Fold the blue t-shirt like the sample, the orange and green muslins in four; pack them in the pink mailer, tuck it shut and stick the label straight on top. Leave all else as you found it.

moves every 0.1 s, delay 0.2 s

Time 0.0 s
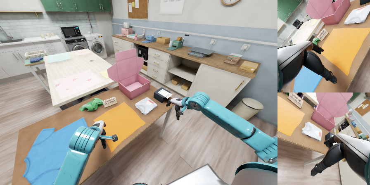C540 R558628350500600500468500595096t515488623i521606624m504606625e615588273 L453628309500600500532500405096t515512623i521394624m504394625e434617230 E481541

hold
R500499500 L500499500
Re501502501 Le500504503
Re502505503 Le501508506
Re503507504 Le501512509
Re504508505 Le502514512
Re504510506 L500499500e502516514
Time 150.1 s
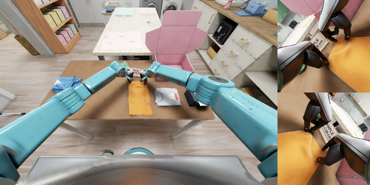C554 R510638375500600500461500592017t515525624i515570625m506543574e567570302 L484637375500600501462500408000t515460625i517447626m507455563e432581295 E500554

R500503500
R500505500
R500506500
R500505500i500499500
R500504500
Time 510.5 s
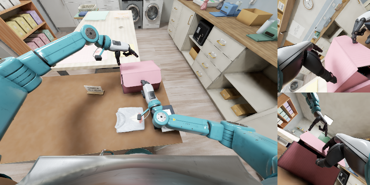C554 R506611339471556577494418557028t515517624i515576625m506544575e592597270 L482587372526594524408531475072t516512623i515394623m506456574e407554298 E500554

L490513507501500494500
L494514506501500494500
L498516505501501494500
L499516504501501495500
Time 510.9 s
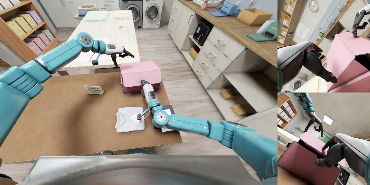C554 R506611339471556577494418557028t515517624i515576625m506544575e592597270 L478592375533590527412540475072t516512623i515394623m506456574e407560296 E500554

L500516504501501495500
L501515504500502496500
L502514503500502496500
L503512502500501496500
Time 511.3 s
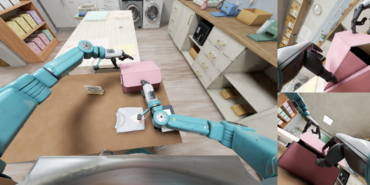C554 R506611339471556577494418557028t515517624i515576625m506544575e592597270 L478598377541587527415547477072t516512623i515394623m506456574e411566296 E500554

L502511502500501497500
hold
L500502500500500499500
L500500500
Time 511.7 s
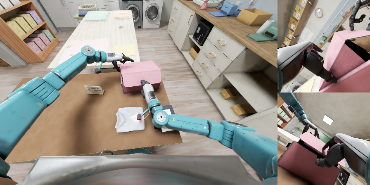C554 R506611339471556577494418557028t515517624i515576625m506544575e592597270 L479603378546585526417551479072t516512623i515394623m506456574e414569297 E500554

hold
hold
L500500500
hold
hold
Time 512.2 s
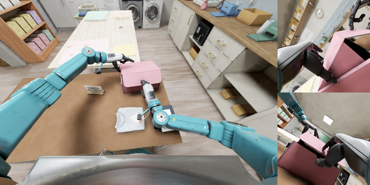C554 R506611339471556577494418557028t515517624i515576625m506544575e592597270 L479603378546585526417552479072t516512623i515394623m506456574e414569296 E500554

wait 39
R499498499500499501500 L501501500
R498496499501497501500 L502501500
R497495499501496500500 L503502500
R497495500501496500500 L504503501
R495496500501497501500 L503503501
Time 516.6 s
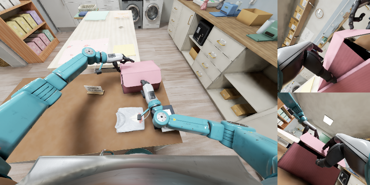C554 R505609339469556577493418557028t515517624i515576625m506544575e593597270 L479604378546585526417552479072t516512623i515394623m506456574e415570296 E500554

R495496500501498501500 L502503500
R494497500 L501503500
R493498500500499500500 L501503500
R492499501500499501500 L501503500
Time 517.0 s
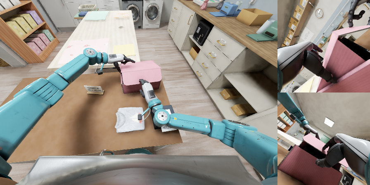C554 R503608339465554576491417555028t515517624i515577625m506544575e593597271 L480605378546585526417552479072t515512623i515394623m506456574e416570297 E500554

R491499501500499501500 L500503500
R490499501e493499507 L500504500
R489499502499499500500e492499507
R488499503e490501505 L500505500
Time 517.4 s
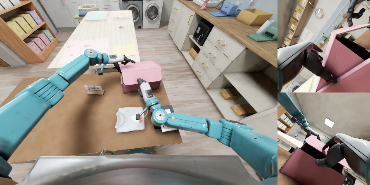C554 R499607339464554576492417555028t515517624i515577625m506544575e590597272 L480605378546585526417552479072t515512623i515394623m506456574e416570297 E500554

R487499503e488503504
R486500503499500500500e487502505
R486500503
R491500502
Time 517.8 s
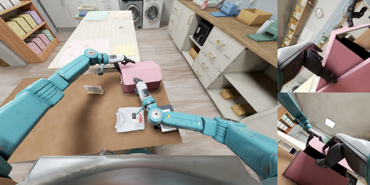C554 R493607340463555575491418556028t515517624i515577625m506544575e585598275 L480606378546585526417551479072t515512623i515394623m506456574e416570297 E500554

Ri501499501 Lt500500499
hold
hold
Lt501498500
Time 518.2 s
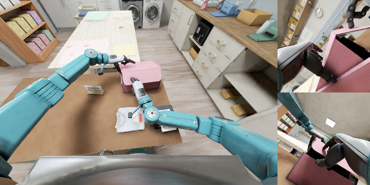C554 R491607340463555575491418556028t515517624i515577626m506544575e583598275 L480606379545585526417551479072t515512622i515394623m506456574e416570297 E500554

Lt501496501
Lt501495501
Lt501496501
R500501501i499499499
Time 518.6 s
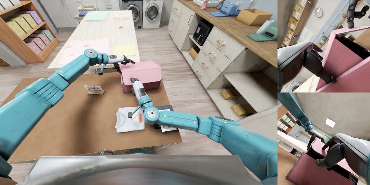C554 R491607340463555575491418556028t515517624i516576626m506544575e583598275 L480606379545585526417551479070t515510622i515394623m506456574e416570297 E500554

R500502502
hold
hold
hold
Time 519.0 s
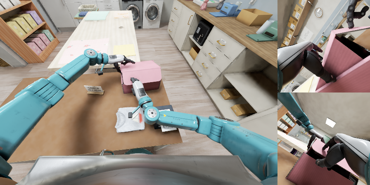C554 R491607340463555575491418556028t515517624i515576625m506544575e583598275 L480606379545585526417551479069t515509622i515394623m506456574e416570297 E500554

Ri500499500
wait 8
Lt501498500
hold
hold
Lt502499501
hold
Ri500500501
hold
hold
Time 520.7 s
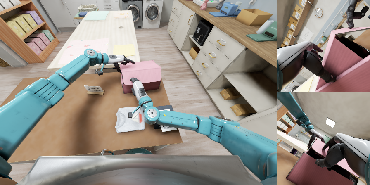C554 R491607340463555575491418556028t515517624i515576625m506544575e583598275 L480606379545585526417551479069t515509623i515394623m506456574e416570297 E500554

hold
hold
hold
Ri500499499
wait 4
Lt502498500
hold
R500501501i500501500 Lt502499500
R500503503499499500500
R500505505
R500506506 Lt503499500
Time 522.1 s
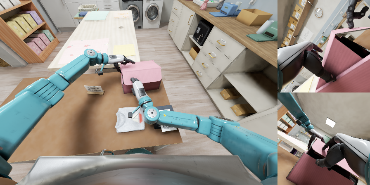C554 R491607341463556574491418557028t515517624i515576625m506544575e583598275 L480606379545585526417551479068t515509623i515394623m506456574e416570297 E500554

R499505505500499500500
R499504505
R500504506
R499503506
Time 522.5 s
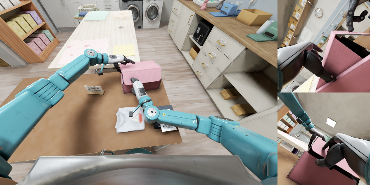C554 R491609343462556574490418556028t515517624i515577625m506544575e583598276 L480606379545585526417551479068t515509622i515394623m506456574e416570297 E500554

R499501507
R499500507i500500501
R499500507
R499500507
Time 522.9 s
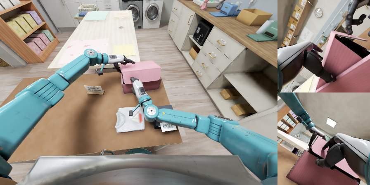C554 R491610345462556574490418557027t515517624i515575625m506544575e582598276 L480606379545585526417551479068t515508622i515394623m506456574e416570297 E500554

R499500507i500502500
R499500507
R498500507i499503500
R498501507i499504500
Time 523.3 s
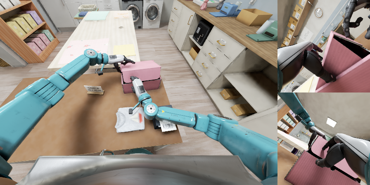C554 R490610347462556574490418557027t515517624i515574625m506544575e581597277 L480606379545585526417551479068t515508622i515394623m506456574e416570297 E500554

R499502506
R499502506i500504500
R499501506i500504500 Lt504500500
hold
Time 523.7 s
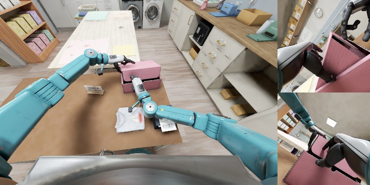C554 R490610349462556574490418557028t515517624i515576625m506544575e580597278 L480606379545585526417551479068t515508622i515394623m506456574e416570297 E500554

Ri500504501
Ri500503501
hold
hold
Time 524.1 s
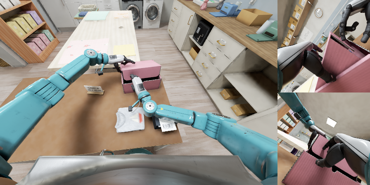C554 R490610350462555574490418557029t515517624i515577626m506544575e580597278 L480606379545585526417551479068t515508622i515394623m506456574e416570297 E500554

hold
Ri500501500
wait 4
Ri501500500
hold
hold
hold
Ri499500500
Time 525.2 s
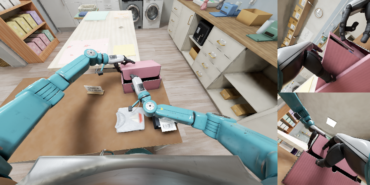C554 R490610350462555574490418556028t515517624i515576625m506544575e580597278 L480606379545585526417551479068t516508622i515394623m506456574e417570297 E500554

hold
hold
Lt504500500
hold
Lt505500500
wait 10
Lt504500500
hold
hold
hold
Ri500501500
hold
Ri500501501
hold
hold
hold
hold
Ri500502500
hold
Ri500502499
hold
hold
hold
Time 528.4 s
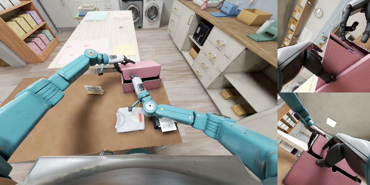C554 R490610350462555574490418556028t515517624i515576625m506544575e580597278 L480606379546585527417551479068t516508622i515394623m506456574e417570297 E500554

hold
hold
hold
Ri500501501
hold
hold
hold
hold
hold
hold
Ri499501500
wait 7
Ri500502500
hold
hold
hold
hold
hold
hold
Ri500501500
hold
R500501502498500499500 L502504500500500501500
R500500503497500498500 L503505500499500503500
R500500503497500499500 L503505500499500504500e500495503
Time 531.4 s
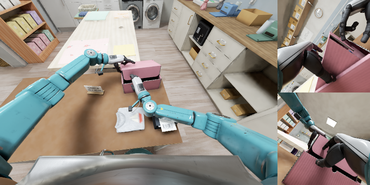C554 R490610350462557573490419558028t515517624i515576625m506544575e580597278 L480606379544586527416550479068t516508622i515394623m506456574e417570297 E500554

R500501502497500499500 L503506500499500503500e500495503
R500502501497500500500 L502506500499500503500e501497502
R500503500497500500500 L502506500499500504500
R500505500 L503506500499500504500
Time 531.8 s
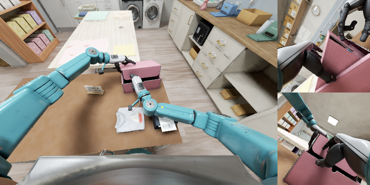C554 R490610350463559571489421560028t515517624i515576625m506544575e580596279 L481607379539588526413545479068t516508622i515394623m506456574e417567298 E500554

R500505500498500499500e501497503 L503506500499500503500
R500505500497500499500e501497504 L502506500499500503500
R500504501497500499500 L502506500499500504500
R500505500497500499500 L502506500499500504500
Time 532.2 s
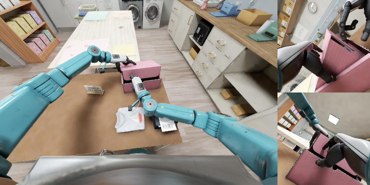C554 R490611350463562570489423563028t515517624i515576625m506544575e580595280 L481608379534591525411539479068t516508622i515394623m506456574e418566299 E500554

R501505499497500500500 L502506500499500504500
R501505498i499503501 L502506500498500504500i501501501
R501505498498500499500 L502506500498499505500i501502501
R500506499497500499500 L502506500499499505500
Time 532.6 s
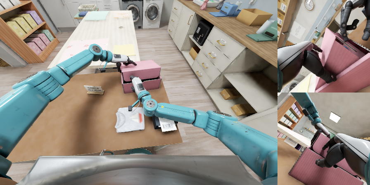C554 R490614348463564567488425565028t515517624i515576626m506544575e581596279 L482608379528593523408533478069t517508622i515393623m506456574e419564300 E500554

R500505499 L502506499499500504500i501503501
R500503499498500500500 L502506499499500503500t501500501
Ri500503500 Lt501500500
L500505500i501503500
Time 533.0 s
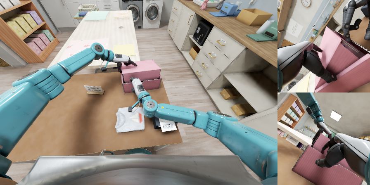C554 R490615348464567565488427568028t515517624i515576626m506544575e581596279 L482609379523595523407528477069t518509622i515394623m506456574e419562301 E500554

Lt501499500
Ri500504500 Li501504501
Lt500499500i501506502
Li501508503
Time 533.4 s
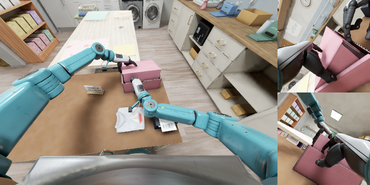C554 R490615348464567565488427568028t515517624i515576625m506544575e581596279 L482609379523595523407528477068t518509622i515394623m506456574e420562301 E500554

Li501510503
Li501512503
Ri500505500 Li501513503
Lt499499501i501513504
Li501513503
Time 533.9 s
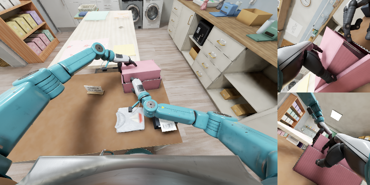C554 R490615348464567565488427568028t515517624i515576625m506544575e581596279 L482609379523594523407529477067t518509622i515398624m506456574e420562301 E500554

hold
hold
hold
Ri499505500
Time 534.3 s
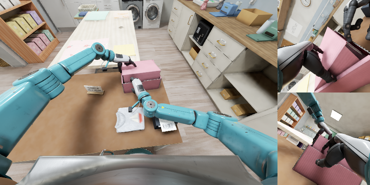C554 R490615347464567565488427568028t515517624i515576625m506544575e581596279 L482609379523595523407529477065t517509622i515402625m506456574e420562301 E500554

hold
hold
Lt499498500
hold
hold
hold
hold
hold
Lt500498500
hold
hold
Ri499504501
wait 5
Ri499505500
hold
Ri500505500 L499505499
Li502508502
hold
hold
hold
Lt501499500
hold
hold
hold
hold
Ri499506500
Li501508501
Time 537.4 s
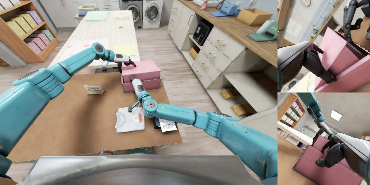C554 R490615347464567565488427568028t515517624i515576625m506544575e581596279 L482609379523594523407529477065t517509622i516402625m506456574e419562301 E500554

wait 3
R501499499 Li501508502
R502498496
R502497493
R502496492
R502494492i500498500
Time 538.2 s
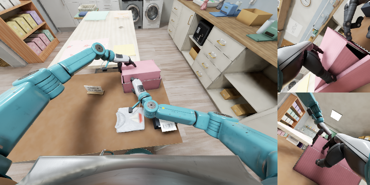C554 R491614346464567565488427568030t515517624i515580625m506544575e582596278 L482609379523595523407528477064t517509622i516404626m506456574e420562301 E500554

R503492493i501496500 Li500505501
R504490496i501495500 Lt502499501
R505488498499500499500 Li500504501
R505486501498500499500e506491507
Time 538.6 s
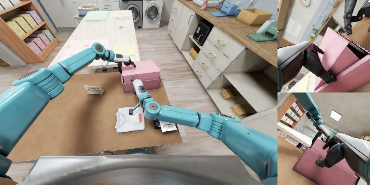C554 R492611343464567565488427568029t515517624i515578626m506544575e584596278 L482609379523595523407528477064t517509622i516404626m506456574e420562301 E500554

R505484504497501499500 Lt502499500i500503500
R506484508497501499500 Li500502500
R506485511497501499500
R507486513497501499500 Li500502500
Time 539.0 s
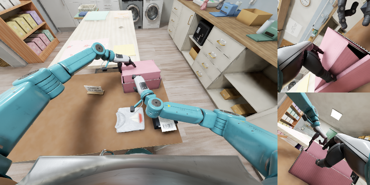C554 R494605344465570563487430570028t515517624i515577626m506544575e586592281 L482609379523595523407528477064t517509622i515404626m506456574e420562301 E500554

R506488514497501499500 Lt503500500
R506491515497500499500 Li501502500
R506495515497500499500
R506498513498501499500e503491507
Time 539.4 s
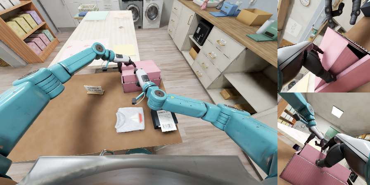C554 R497600350467573560487433573028t515517624i515577626m506544575e587588284 L482609379522595523407528477064t517509622i515403626m506456574e420562301 E500554

R505502510498501499500 Li500503501
R504506507 Li500504501
R503508505
R503509503 Li500505501
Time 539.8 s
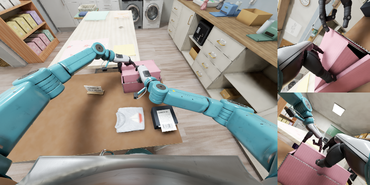C554 R499600354468575558487436575028t515517624i515577626m506544575e588586286 L482609379522595523407527477064t517509622i516403626m506456574e420562301 E500554

R502508502 Lt502499500
hold
R500502501
Li501505501
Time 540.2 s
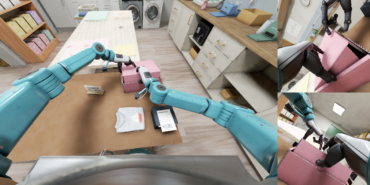C554 R500603355468575558487436575028t515517624i515577626m506544575e588587285 L482609379523595523407528477064t517509622i515404626m506456574e420562301 E500554

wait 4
R500499500
hold
hold
hold
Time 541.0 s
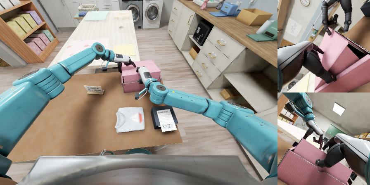C554 R500603355468575558487436575028t515517624i515577626m506544575e588587285 L482609379523595523407528477064t517509622i515404626m506456574e420562301 E500554

hold
hold
Li500506501
hold
hold
hold
hold
Li501505501
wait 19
Li501504501
hold
hold
hold
hold
hold
Li501504501
hold
Li500503501
hold
Li500502500
hold
Li500501500
Li501500500
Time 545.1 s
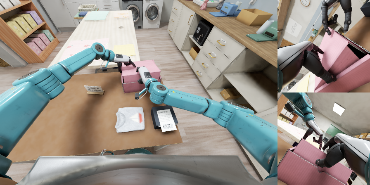C554 R500603355468575558487436575028t515517624i515577626m506544575e588587285 L482609379523595523407528477064t517508622i515403626m506456574e420562301 E500554

hold
hold
hold
Li500501500
hold
hold
Li500502500
hold
Li500502501
Li500503501
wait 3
Li501503501
hold
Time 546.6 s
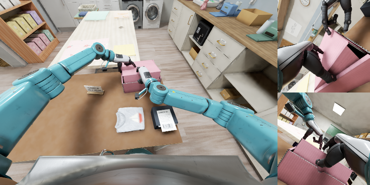C554 R500603355468575558487436575028t515517624i515577626m506544575e588587285 L482609379523595523407528477064t517508622i516404626m506456574e420562301 E500554

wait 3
Li500502500
hold
Li500501500
hold
Li501501500
hold
hold
Li500502501
hold
Li500503501
hold
hold
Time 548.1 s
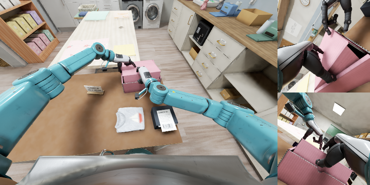C554 R500603355468575558487436575028t515517624i515577626m506544575e588587285 L482609379522595523407528477064t517508622i515403626m506456574e420562301 E500554

hold
Li501502500
Li501501500
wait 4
Li500502501
hold
Li500503501
R500501500
R500503500 L499501499499500502500i500502500
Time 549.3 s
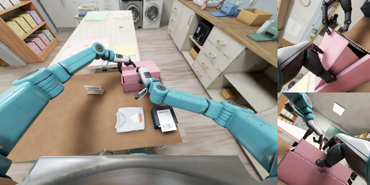C554 R500603355468575558487436575028t515517624i515577626m506544575e588587285 L482609379522595523407528477064t517508622i516403626m506456574e420562301 E500554

R500505499 L499499499499500503500i500501500
R500506498 L499497499500499503500t500502501i501501500
R500506498 L498495499500499504500t497504501i501500500
R500505498 L499494500500500504500
